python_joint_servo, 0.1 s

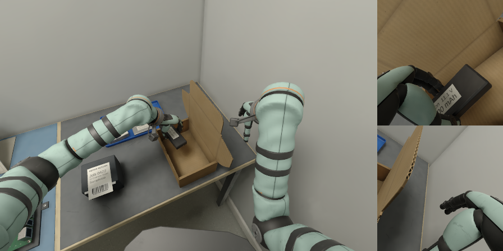R joints 29 -7 -5 125 48 -149 67, 447 -136 246, 0 0 -100, 100 0 0, 81, tips 13 -10 103, 18 89 104, 3 90 105. L joints 41 37 -41 95 73 -72 18, 499 100 114, 0 1 -100, -64 77 0, 42, tips 13 -11 105, 18 -65 105, 4 -66 105. Torso joints 314. Base. Camera 102 7 656, 63 5 -78, 7 -100 0
right.servo_j([0.514, -0.128, -0.086, 2.174, 0.831, -2.595, 1.163])
right.gripper.move(0.081)
right.move_thumb(0.013, -0.010, 0.103)
right.move_index(0.018, 0.089, 0.104)
right.move_middle(0.003, 0.090, 0.105)
left.servo_j([0.711, 0.640, -0.721, 1.665, 1.276, -1.257, 0.306])
left.gripper.move(0.042)
left.move_thumb(0.013, -0.011, 0.105)
left.move_index(0.018, -0.065, 0.105)
left.move_middle(0.004, -0.066, 0.105)
torso.move(0.314)
base.move(0.000, 0.000, 0.000)

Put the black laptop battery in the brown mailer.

left.servo_j([0.729, 0.605, -0.762, 1.683, 1.323, -1.265, 0.237])
left.gripper.move(0.028)
left.move_thumb(0.016, -0.042, 0.097)
left.move_index(0.017, -0.045, 0.100)
left.move_middle(0.004, -0.053, 0.102)
